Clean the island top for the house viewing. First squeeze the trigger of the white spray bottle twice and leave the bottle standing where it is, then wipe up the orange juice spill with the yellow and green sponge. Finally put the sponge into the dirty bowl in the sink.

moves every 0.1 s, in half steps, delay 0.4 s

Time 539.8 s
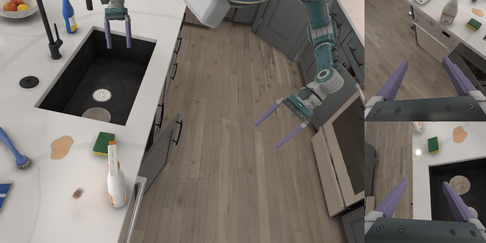C550 R460654462514579440410535525080e507601506 L590647361444575465439491579080e634593436

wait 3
R500498500e499508503 L500498500e503506501
Re501512504 Le506510501
Re501518504 Le507514500
Re499518506 Le507516500
Re500522507 Le507520500
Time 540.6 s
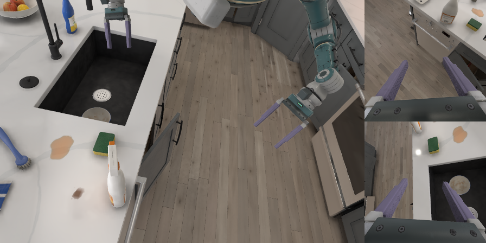C550 R460654462514579440410535525080e507601506 L590647361444575465439491579080e634593436

Re498524508 Le507522500
Re498528508 Le509524499
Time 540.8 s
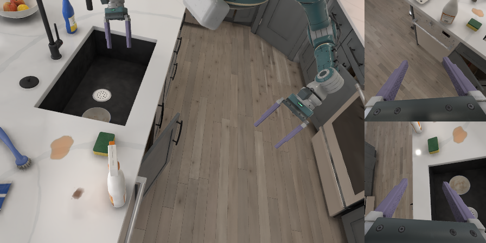C550 R460654462514579440410535525080e507602506 L590647361444575465439491579080e634594436

Re497532509 Le511528498
Re497536509 Le511530498
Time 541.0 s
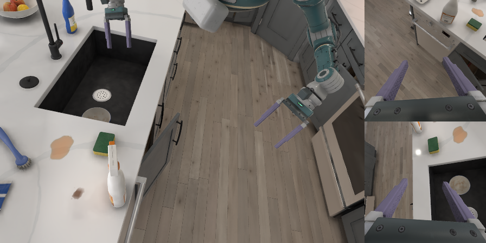C550 R460654462514579440410535525080e507604506 L590647361444575465439491579080e635596436

Re494536509 Le511532495
R500498500e492536510 Le511532495
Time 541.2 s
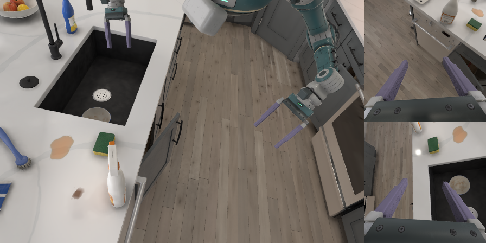C550 R460654462514579440410535525080e507606507 L590647361444575465439491579080e636598436

Re491538511 Le511534495
Re489538509 Le512534492
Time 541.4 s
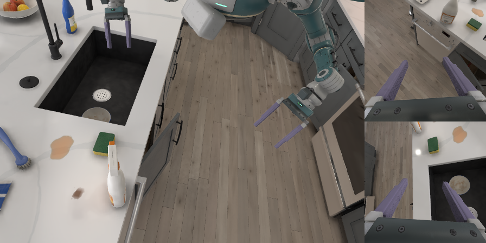C550 R460654462514579440410535525080e507609508 L590647361444575465439491579080e637600436

Re488538508 Le511534491
Re487536509 Le511534491
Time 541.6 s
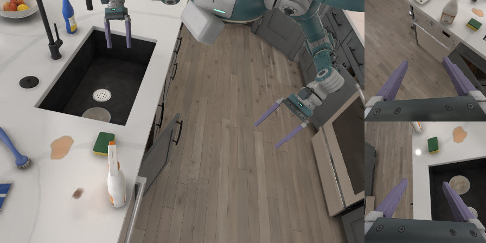C550 R460654462514579440410535525080e506613509 L590647361444575465439491579080e638604436

Re485536510 Le509534489
Re485536510 Le511534488
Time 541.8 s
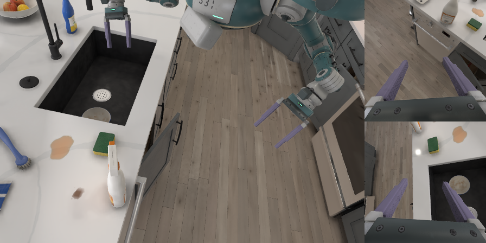C550 R460654462514579440410534525080e506616510 L590647361444575465439491579080e639607435

Re482536509 Le510534486
Re482536509 Le509534485
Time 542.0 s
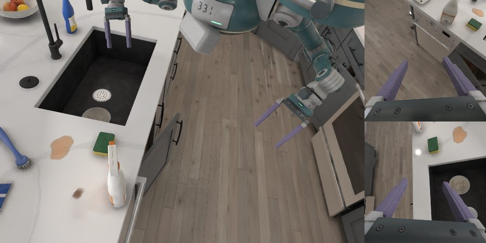C550 R460654462514579440410535525080e505620511 L590647361444575465439491579080e640610435

Re479534509 Le509534485
Re479534509 Le510532482
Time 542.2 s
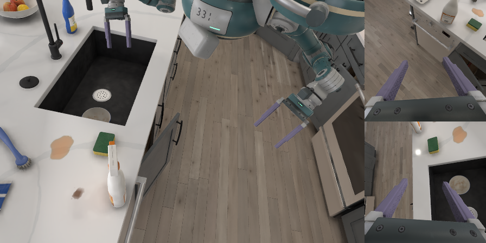C550 R460654462514579440410534525080e503624512 L590647361444575465439491579080e641614434

R500502500e478534510 Le510532482
Re477532508 Le508534480
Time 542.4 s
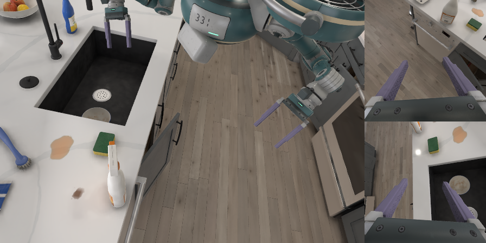C550 R460654462514579440410534525080e502627513 L590647361444575465439491579080e642617432

Re477530508 Le508532480
Re478526507 Le507528481
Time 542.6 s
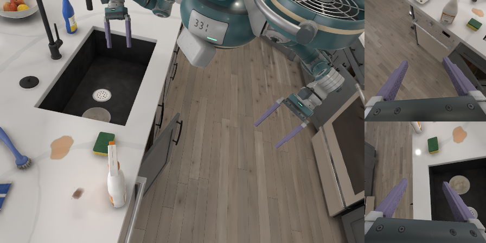C550 R460654462514579440410534525080e500631514 L590647361444575465439491579080e643620431

Re483520507 L500502500e506522484
Re486516504 Le504516488
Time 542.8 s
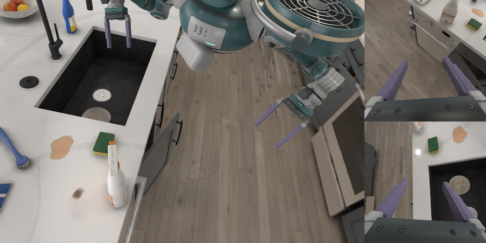C550 R460654462514579440410535525080e498634515 L590647362444576465439491579080e644623429

R500502500e491512504 Le503512491
Re492510503
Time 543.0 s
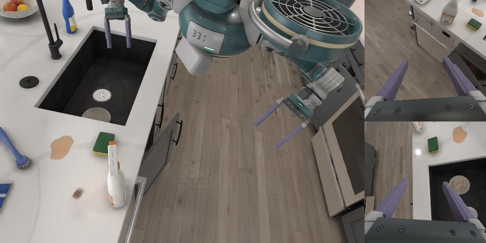C550 R460654462514579440410535525080e495637516 L590646361444575465439491579080e645627427

hold
hold
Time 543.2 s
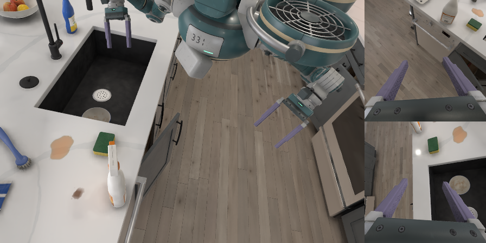C550 R460654462514579440410535525080e493639516 L590647361444575465439491579080e645629425

hold
hold
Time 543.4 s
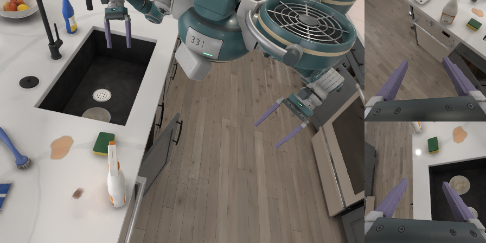C550 R461654462514579440410535525080e492640517 L590647361444575465439491579080e646630424

hold
Le493516493
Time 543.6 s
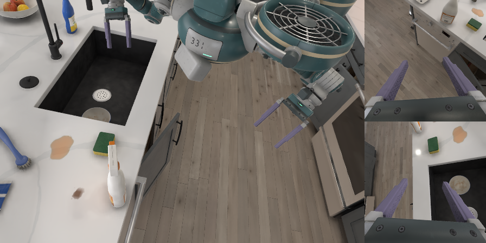C550 R460654462514579440410535525080e492641517 L590647361444575465439491579080e646631424

Le484530487
Le479536483
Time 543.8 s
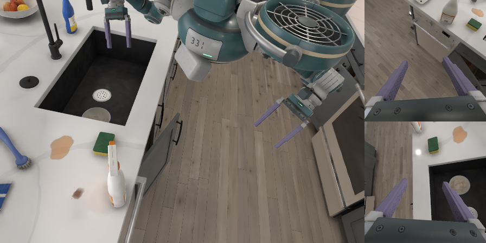C550 R460654462514579440410535525080e492641517 L590647361444575465439491579080e646631424

Le476534482
R499502498 L497502499e476532482
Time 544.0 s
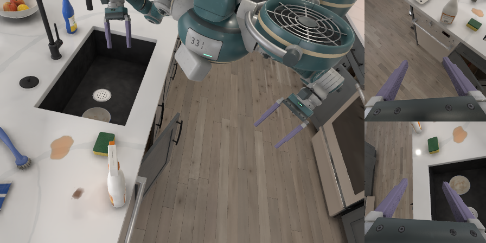C550 R460654462514579440410535525080e492641517 L590647361444575465439491579080e646631424

R499504491 L486504497498502501500e481522486
R498506482499498503500e501494504 L468508495498504504500e488514489
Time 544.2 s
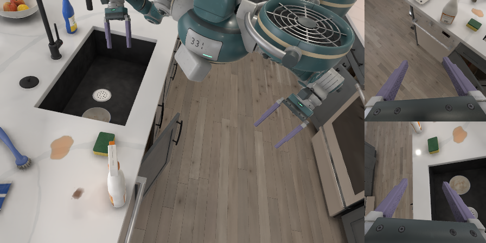C550 R460654462514579440410535525080e491641517 L590647361444575465439491579080e644634422

R497512466500498507500e499486513 L440514489496506508500e482520483
R495520448501496509500e494478516 L414520485493508512500e453546469
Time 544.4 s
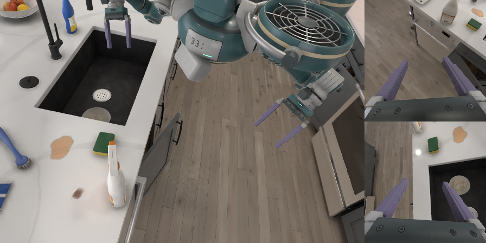C550 R460654462514579440410535525080e491641517 L590647361444575465439491579080e642637421

R494524432499496510500e482488505 L397522482490510514500e436558465
R492526426498496511500 L390522482490512514500e440548470
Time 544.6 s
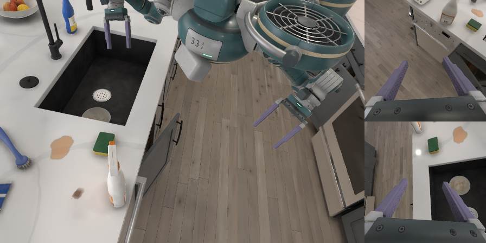C550 R460654461514579440410535525080e491641517 L588647361443575465440491579080e640640419

R492528422498496511500 L390524482490512514500e451534477
R492528422499496513500e464524464 L391524483490512514500e452528479
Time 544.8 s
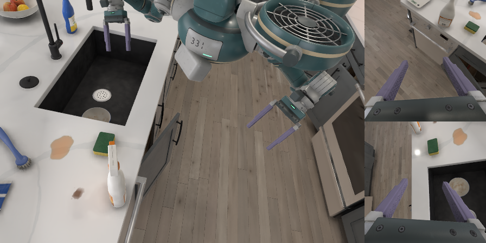C550 R460656458512579441408532524080e491640518 L582649360441573466442491581080e639641418

R492528426499496513500e473554437 L396522484490512514500e435538485
R493524431498496511500e483566420 L404520484490510514500e415546494
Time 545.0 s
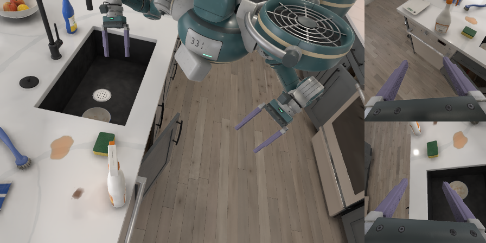C550 R459658451511580441407529523080e490638519 L571651358436569465445491583080e633647414

R493524431499496510500e486554421 L405520483490510514500e409542500
R493526428500494512500e484538432 L398524483492510513500e418530499
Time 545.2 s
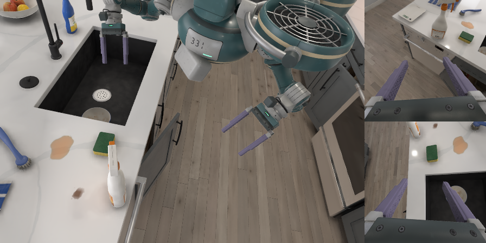C550 R459661443509580441406526521080e486639517 L560653356432565466449491586080e628650411

R493528423500494512500e487528437 L394524481490512514500
R492528422499496513500e488522441 L391524483491512515500
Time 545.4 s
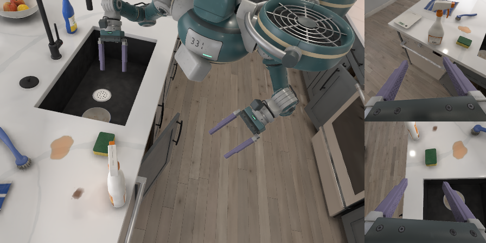C550 R458664436506580441404522519080e483643511 L550655355427560467453492588080e622653409

R492528422499496513500e488518446 L391524483491512515500
R493528423499496513500e495520441 L392524482490510514500
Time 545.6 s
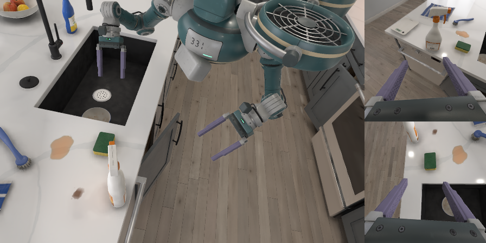C550 R457667429505580441403519518080e482649503 L541657353424556468457493590080e613658409

R493528423498496511500e508524428 L391526480490510514500
R492528422498496511500e521526419 L392526482490512514500
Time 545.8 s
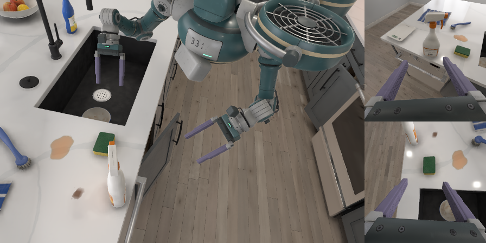C550 R456669421503581441402515516080e480652497 L530660351420551469461494592080e606660408

R493526428499496510500e524522424 L398524483490512514500
R494522437499496510500e524514434 L402522483490510514500
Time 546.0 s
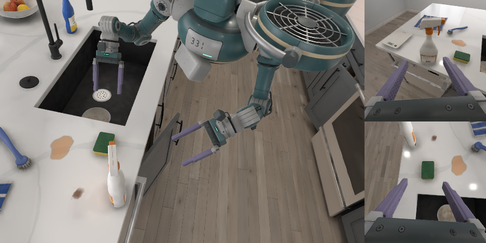C550 R456672414500581441402511514080e479654491 L519662350416546471465494593080e599660407

R495518453498496508500e522510450 L418520485493508512500
R496512469499498506500e517506467 L445516489496504508500
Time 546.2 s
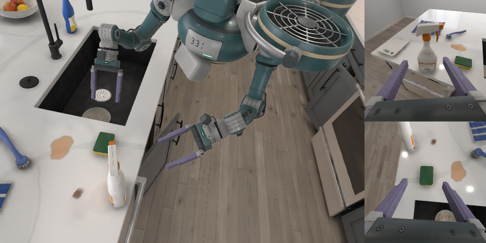C550 R455675406498580440401507513080e479656485 L508664348413541473469496595080e593660406

R499508484e511504481 L471510493498502504500
R500502493 L488506496499500503500
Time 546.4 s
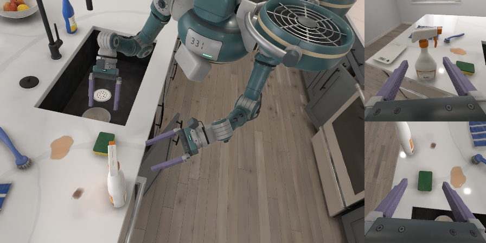C550 R454678399496580440401503511080e481658477 L498667347410536476473498596080e587659404

hold
R500500500
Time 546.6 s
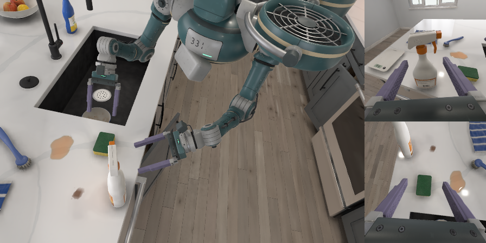C550 R454679394495580440400501510080e483659471 L490668345408532478476500597080e581657401

hold
hold
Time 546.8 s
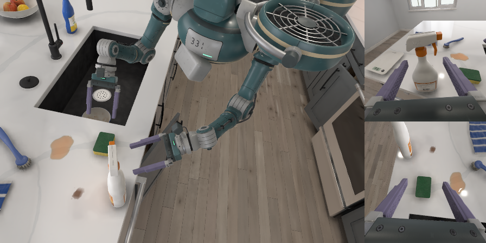C550 R454680393494580440400500510080e484660469 L487669345408531478477500597080e579656400

hold
L490504499
